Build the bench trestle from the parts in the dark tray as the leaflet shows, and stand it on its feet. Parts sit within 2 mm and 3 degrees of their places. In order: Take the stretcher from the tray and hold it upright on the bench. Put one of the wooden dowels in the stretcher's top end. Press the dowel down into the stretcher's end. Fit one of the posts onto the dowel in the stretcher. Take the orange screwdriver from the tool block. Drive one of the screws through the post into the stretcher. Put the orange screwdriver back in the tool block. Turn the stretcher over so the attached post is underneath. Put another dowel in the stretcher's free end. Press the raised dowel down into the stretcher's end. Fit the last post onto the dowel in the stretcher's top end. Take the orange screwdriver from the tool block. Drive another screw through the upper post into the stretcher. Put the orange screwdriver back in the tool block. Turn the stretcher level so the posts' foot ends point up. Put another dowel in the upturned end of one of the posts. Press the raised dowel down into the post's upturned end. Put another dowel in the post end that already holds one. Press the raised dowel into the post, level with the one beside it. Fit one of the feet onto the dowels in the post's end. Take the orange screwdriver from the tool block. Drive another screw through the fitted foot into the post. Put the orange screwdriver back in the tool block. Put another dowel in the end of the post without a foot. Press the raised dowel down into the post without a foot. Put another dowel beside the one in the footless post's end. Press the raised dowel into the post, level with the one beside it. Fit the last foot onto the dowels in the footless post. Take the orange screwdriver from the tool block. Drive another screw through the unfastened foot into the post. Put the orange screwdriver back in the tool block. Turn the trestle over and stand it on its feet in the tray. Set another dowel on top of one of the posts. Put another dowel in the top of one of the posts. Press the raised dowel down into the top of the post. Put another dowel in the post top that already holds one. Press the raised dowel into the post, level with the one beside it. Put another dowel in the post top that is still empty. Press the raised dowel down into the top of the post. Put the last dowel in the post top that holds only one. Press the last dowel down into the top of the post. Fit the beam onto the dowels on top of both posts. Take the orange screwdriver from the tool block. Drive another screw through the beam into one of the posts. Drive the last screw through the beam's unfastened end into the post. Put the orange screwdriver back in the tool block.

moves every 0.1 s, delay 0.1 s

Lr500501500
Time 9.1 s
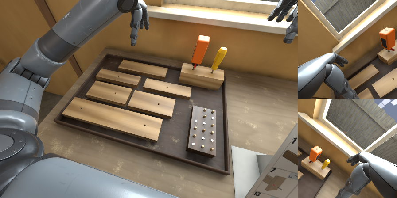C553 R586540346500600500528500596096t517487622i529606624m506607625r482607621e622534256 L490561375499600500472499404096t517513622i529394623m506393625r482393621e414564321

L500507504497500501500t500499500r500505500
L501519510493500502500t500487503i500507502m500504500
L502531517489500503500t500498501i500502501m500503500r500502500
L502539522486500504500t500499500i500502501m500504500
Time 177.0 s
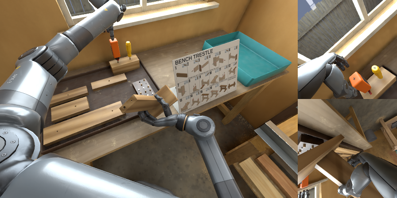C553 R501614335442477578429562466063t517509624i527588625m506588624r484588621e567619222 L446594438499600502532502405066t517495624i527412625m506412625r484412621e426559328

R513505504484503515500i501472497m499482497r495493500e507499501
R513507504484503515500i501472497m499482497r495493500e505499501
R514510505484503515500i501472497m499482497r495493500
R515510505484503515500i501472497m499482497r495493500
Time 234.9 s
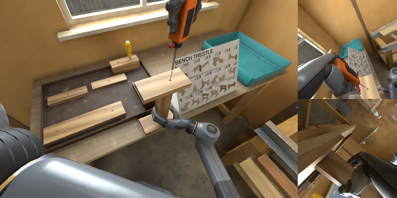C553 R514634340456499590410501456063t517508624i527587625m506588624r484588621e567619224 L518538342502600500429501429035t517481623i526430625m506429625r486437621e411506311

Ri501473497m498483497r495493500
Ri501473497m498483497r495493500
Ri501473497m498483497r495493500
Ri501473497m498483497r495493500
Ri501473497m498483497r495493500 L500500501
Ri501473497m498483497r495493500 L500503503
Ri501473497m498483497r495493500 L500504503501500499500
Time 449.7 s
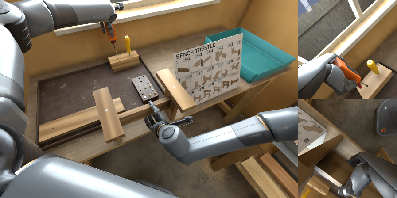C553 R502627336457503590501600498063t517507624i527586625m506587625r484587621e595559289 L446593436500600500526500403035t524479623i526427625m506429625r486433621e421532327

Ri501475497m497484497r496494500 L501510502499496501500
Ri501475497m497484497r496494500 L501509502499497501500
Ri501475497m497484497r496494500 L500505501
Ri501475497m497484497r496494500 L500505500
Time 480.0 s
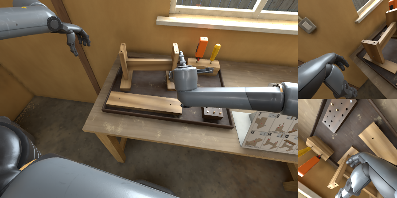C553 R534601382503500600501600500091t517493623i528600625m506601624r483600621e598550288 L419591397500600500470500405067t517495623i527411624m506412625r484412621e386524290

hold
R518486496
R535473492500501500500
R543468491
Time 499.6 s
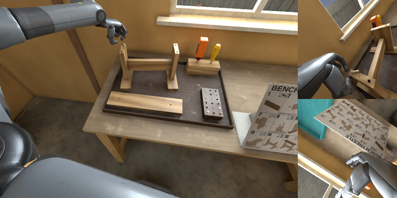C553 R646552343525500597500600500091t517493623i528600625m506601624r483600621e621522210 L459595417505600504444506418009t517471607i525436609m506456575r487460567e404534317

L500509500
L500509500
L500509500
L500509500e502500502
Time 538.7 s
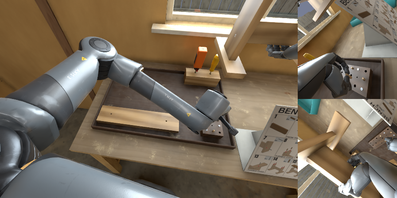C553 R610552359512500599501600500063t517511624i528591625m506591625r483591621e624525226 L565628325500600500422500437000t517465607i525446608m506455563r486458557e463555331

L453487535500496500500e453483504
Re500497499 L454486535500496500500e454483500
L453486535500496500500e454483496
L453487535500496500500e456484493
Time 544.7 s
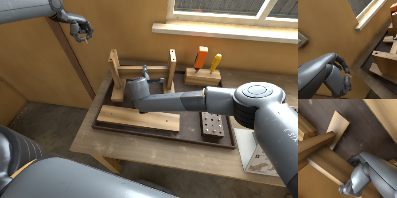C553 R494620386500499600501600501063t517511624i528591625m506591625r483591621e563564299 L425585402500600500455500411000t517465607i525446608m506455563r486458557e390522296

R501507498
R501505499t506545486
R500503499
R501502499500500500500
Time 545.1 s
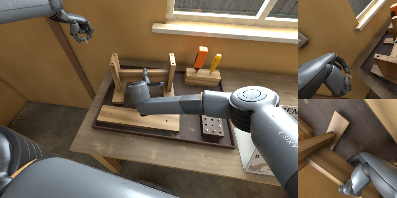C553 R494623386500499600501600501063t517511624i528591625m506591625r483591621e561567298 L425585402500600500455500411000t517465607i525446608m506455563r486458557e390522296

R500501498
R500501498
R500501498
R500501498
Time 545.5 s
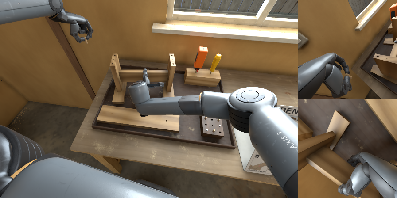C553 R494625386500499600502600501063t517510623i527589625m506590624r484590621e561567298 L425584402500600500455500411000t517465607i525446608m506455563r486458557e390522296

Rt506547486i497468496m500481497r501492500
hold
hold
hold
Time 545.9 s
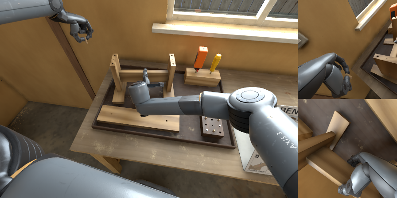C553 R494625386500499600502600501063t517509623i527589625m506589624r484589621e561567298 L425584402500600500455500411000t517465607i525446608m506455563r486458557e390522296

hold
L501498500
hold
hold
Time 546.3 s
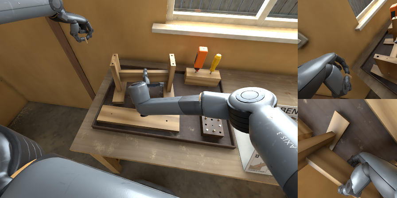C553 R494625386500499600502600501063t517509623i527589625m506589624r484589621e561567298 L425584402500600500455500411000t517465607i525446608m506455563r486458557e390522296

hold
hold
R500502498
R500504498
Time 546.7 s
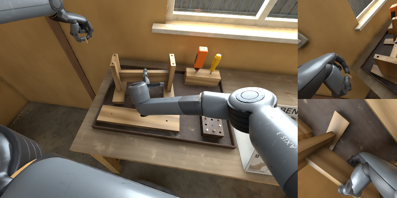C553 R494625386500499600502600501063t517509623i527589625m506589624r484589621e561567298 L425584402500600500455500411000t517465607i525446608m506455563r486458557e390522296

R500504498
hold
hold
hold
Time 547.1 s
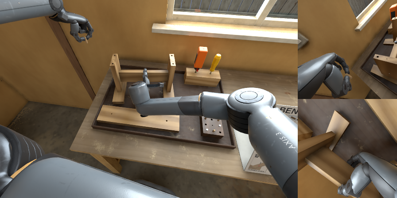C553 R494625386500499600502600501063t517508623i527587625m506587624r484588621e560568298 L425584403500600500455500411000t517465607i525446608m506455563r486458557e390522297

L514500497501500500500
L528500494502500499500
R501503498 L540501492502500499500
L546504491502500498500
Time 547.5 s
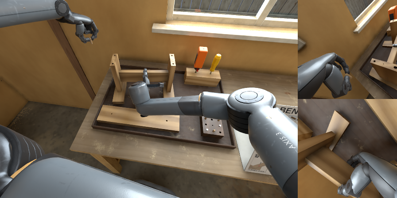C553 R494625386500499600502600501063t518507623i527587625m506587624r484587621e561568298 L433584401501600502455502411000t517465607i525446608m506455563r486458557e390522296

L547511490503500498500
Rt505550485i497472496m500485497r501494500 L543517491
L532516493502500499500
L521513496
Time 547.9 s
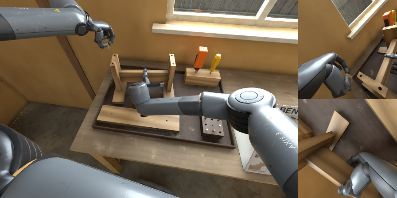C553 R494625386500499600502600501063t517507623i527587625m506587624r484587621e561568298 L450588398502600505455505411000t517465607i525446608m506455563r486458557e392523299

L511507498501500499500
L505503498
R500503498 L502501499
hold
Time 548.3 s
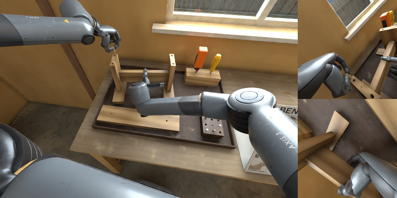C553 R494625386500499600502600501063t517507623i527587625m506587624r484587621e561568298 L457592396503600506455507411000t517465607i525446608m506455563r486458557e392524301

hold
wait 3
L499500501
hold
hold
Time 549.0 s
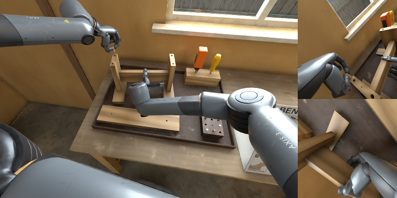C553 R494625386500499600502600501063t517507623i527587625m506587624r484587621e561568298 L456592397504600506455507411000t517465607i525446608m506455563r486458557e392524301

hold
L499503499499500500500
L499507498498500501500
L499507499
L500505500
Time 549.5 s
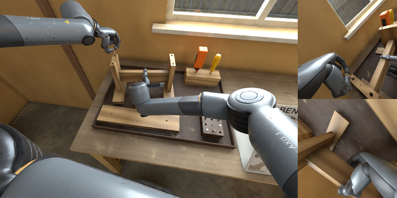C553 R494625386500499600502600501063t517507623i527587625m506587624r484587621e561568298 L456594396503600505455506411000t517465607i525446608m506455563r486458557e393525301

L500504500
L500504500
L500504500e501496500
L500504500e501496500
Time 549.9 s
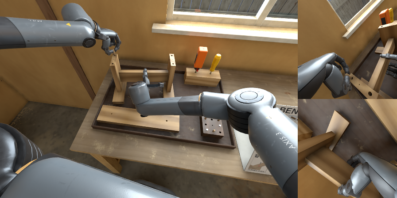C553 R494625386500499600502600501063t517507623i527587625m506587624r484587621e561568298 L456596396503600504455505411000t517465607i525446608m506455563r486458557e393525302

L500503500e501499501
Rt504550485 L500504500e500502501
L500503501
L499504501
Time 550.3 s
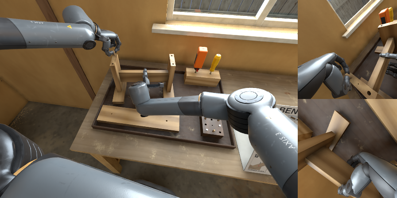C553 R494625387500499600501600501063t517507623i527587625m506587624r484587621e560568298 L456597396503600505455505411000t517465607i525447608m506455563r486458557e393525302

hold
hold
hold
hold
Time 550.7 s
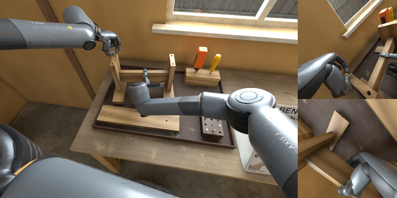C553 R494625387500499600501600501063t517507623i527587625m506587624r484587621e560568298 L456597396503600505455505411000t517465607i525447608m506455563r486458557e393525303

hold
hold
hold
hold
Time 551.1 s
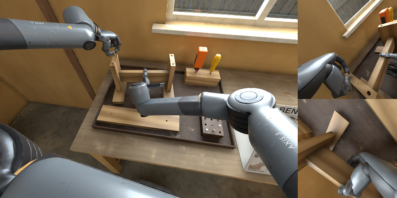C553 R494625387500499600501600501063t517507623i527587625m506587624r484587621e560568298 L456597396503600505455505411000t517465607i525447608m506455563r486458557e393525303

hold
hold
L500500501
hold
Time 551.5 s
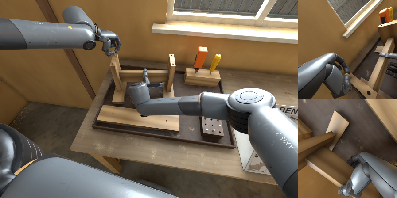C553 R494625387500499600501600501063t517507623i527587625m506587624r484587621e560568298 L456597396503600505455505411000t517465607i525447608m506455563r486458557e393525303

hold
hold
hold
hold
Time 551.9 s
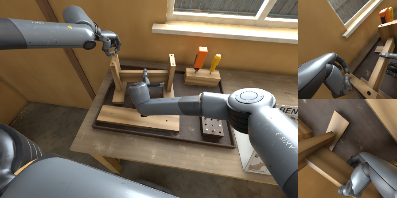C553 R494625386500499600501600501063t517507623i527587625m506587624r484587621e561568298 L456597396503600504455505411000t517465607i524447608m506455563r486458557e393525302

hold
hold
hold
Lt501497499i500502499
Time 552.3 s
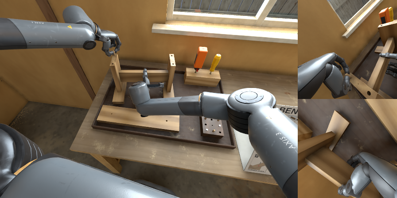C553 R494625386500499600501600501063t517507623i527587625m506587624r484587621e560568298 L456597396503600504455505411000t517465607i524447608m506455563r486458557e393525302

Lt500501500i500499500
hold
Lt500502500i500498500
Lt500502500i500498500
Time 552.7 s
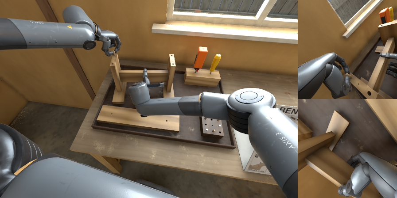C553 R494625386500499600501600501063t517507623i527587625m506587624r484587621e560568298 L456597396503600504455505411000t517467607i525446608m506455563r486458557e393525302

Lt500504500i500497500
Lt501506500i501492500m500501505r500501504
Lt501504500m500500506r500502506
Lt500501501i500494501m500500506r500502507
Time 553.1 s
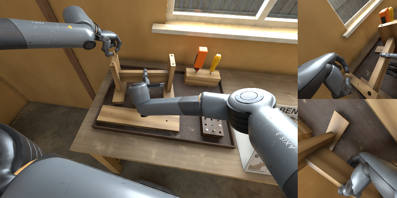C553 R494625386500499600501600501063t517507623i527587625m506587624r484587621e561568298 L456597396503600504455505411007t517472607i525440608m506456566r487458559e393525302

Lm500500506r500501505
L500496499m500501505r500500504
L500489499m500501504
L497488497
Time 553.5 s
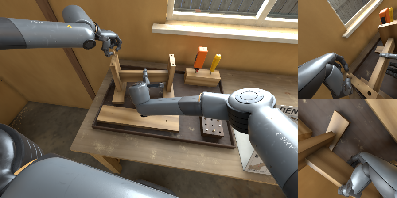C553 R494625386500499600501600501063t517507623i527587625m506587624r484587621e561568298 L456596396503600504455505411009t517472608i526436609m506456573r487460566e393525302

L492493492m500500501
L491498491
L493500493
L496502496
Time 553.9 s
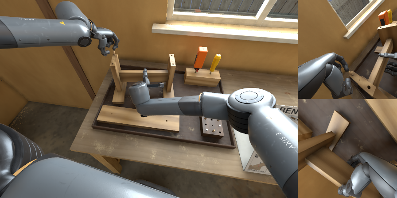C553 R494625386500499600501600501063t517507623i527587625m506587624r484587621e561568298 L453593393503600505455505411009t517472608i526436609m506456575r487460566e391524299

Rt506550486i498472496m500485498r499494500 L498504499
L499506500
L499509500
L499512500
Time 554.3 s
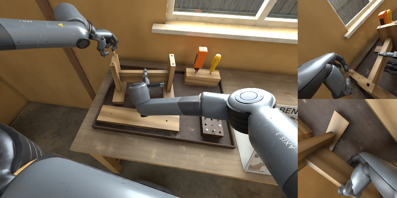C553 R494625386500499600501600501063t517507623i527587625m506587624r484587621e560568298 L453594393503600505455506411009t517472608i525436608m506456575r487460566e390524298

L499515499
L499517499
L499519499i500498503
Ri498472496r499494500 L498521498i500497505
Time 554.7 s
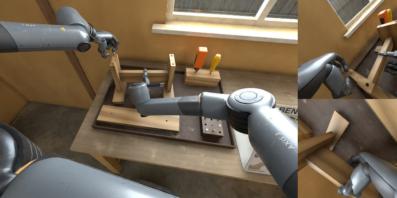C553 R494626387500499600501600501063t517507623i527587625m506587624r484587621e560568299 L453596393504600506455507411008t517472608i525438606m506456575r487460566e390525299

Ri498472496r499494500 L498523498i500496506
Ri498472496r499494500 L498523497
Ri498472496r499494499 Li500494508
Ri498472496r499494499 L497521497
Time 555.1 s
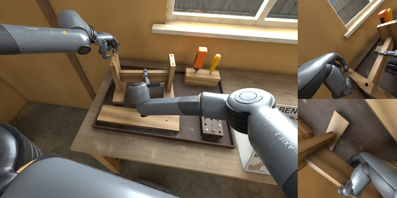C553 R494626387500499600501600501063t517507623i527587625m506587625r484588621e560568299 L453598394505600507455509411007t517472608i525438605m506456575r487460566e390525299

Ri498472496r499494500 Li500493509
Ri498472496r499493500 Li500492509
Ri498472496r499493500 Li500492510
Ri498472496r499494500 Li500491510
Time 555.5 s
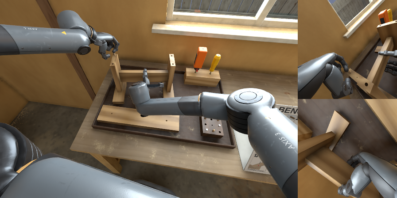C553 R494625387500499600501600501063t517507623i527587625m506587625r484588621e560568299 L453598394505600507455509411008t517472608i525438606m506456575r487460566e390525299

Ri498472496r499494500 L498514498i500490510
Ri498472496r499494500 L497504498
Ri498472496r499494500 L498495498i501490508
Rt505549487i498474497r499494500 L499489500
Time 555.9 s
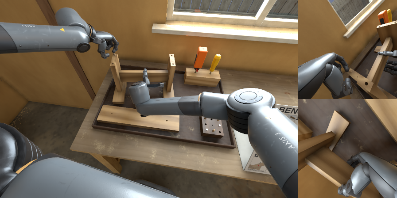C553 R494625387500499600501600501063t517507623i527587625m506587625r484587621e560568299 L453596393504600506455507411008t517472608i525437610m506456575r487460566e390525298

Rt502524497i499487499m500493499r500497500 L500482502
R499500498t499500500i500501500m500501500r500501500 L501477501i500504496
R499499498t500499500 L501482499i499507494
Rt500499500i500502500m500502500r500502500 L500492499i499506494
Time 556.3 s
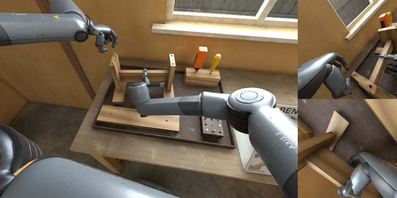C553 R494625386500500600501600500067t517505623i527588625m506588625r484588621e561568298 L453588392503600505455505411011t517472608i526431613m506456575r487460566e390523296

R500499499t500499500i500502500m500502500r500502500
Rt500498500i500503500m500503500r500504500
Rt500492499i501509500m500509500r499509500
Rt500489500i501510500m500513500r499511500
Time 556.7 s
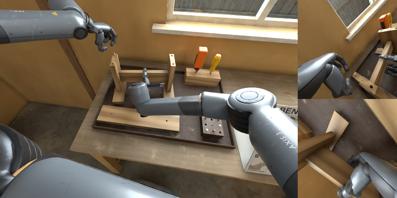C553 R494625386500499600501600501072t517503623i528592625m506592625r483592621e561568298 L453587392503600504455505411009t517472608i526436609m506456575r487460566e390523296

R500500496t500490500i501508500m500511500r499511500
R500500490t500495500i501505499m500505499r499505500
R500501482t500500501i500501500m500499500r500501500
R501501474i500498500m500497500r500497500
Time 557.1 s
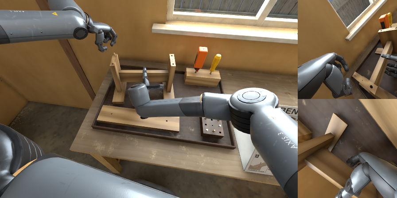C553 R493625384500500600501600500094t516492623i529603625m506604625r482603621e562568298 L452587392503600504455505411009t517472608i526436609m506456575r487460566e390523296

R501500468i500499499m500497500
R500500467i500499500
R500500470
R500501475
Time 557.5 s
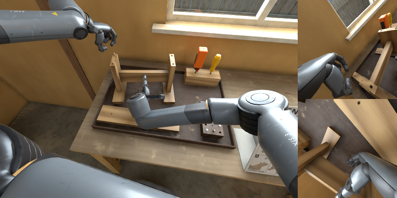C553 R494625371499500600501600500090t517493624i528600625m506600624r483601621e567568297 L452587392503600504455505411009t517472608i526436609m506456575r487460566e390523296

R507497483i500499500
R520489491
R532482496
R541478496500501500500
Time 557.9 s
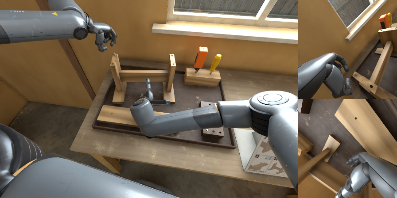C553 R498623363500500600501600500090t517493624i528599625m506600624r483601621e574568296 L453588392503600504455505411009t517472608i526436609m506456575r487460566e390523296

R545476495
R545474495500501500500
R532480497
R514491499
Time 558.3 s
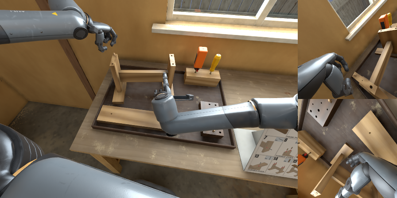C553 R516613361500500600501600500090t517493624i528599625m506600624r483601621e591559291 L452587392503600504455505411009t517472608i526436609m506456575r487460566e390523296

hold
R499501501
hold
hold
